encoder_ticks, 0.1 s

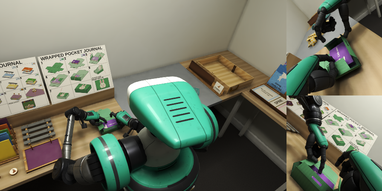R joints 9 29 -45 120 -26 -40 52, 462 -4 66, 54 23 -81, 76 29 59, 42, tips 15 8 117, 15 86 118, 6 44 74, -10 41 66, -21 39 60. L joints 38 27 -31 81 75 -75 -63, 514 100 19, 2 -12 -99, -12 99 -12, 0, tips 33 -78 94, 29 -110 121, 5 -40 64, -10 -38 59, -22 -38 54. Torso joints 258. Base. Camera -315 336 1066, 61 -42 -67, -49 -87 10
2152,2383,1533,3417,1755,1589,2635,42,15,8,117,15,86,118,6,44,74,-10,41,66,-21,39,60,2479,2352,1692,2967,2905,1195,1333,0,33,-78,94,29,-110,121,5,-40,64,-10,-38,59,-22,-38,54,258,0,0,2048

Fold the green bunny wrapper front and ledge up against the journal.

2189,2376,1535,3382,1787,1601,2624,42,15,8,117,15,86,119,6,43,75,-10,41,66,-21,39,60,2483,2351,1677,2962,2885,1192,1336,0,33,-78,94,29,-97,125,5,-40,64,-10,-38,59,-21,-38,54,258,0,0,2048
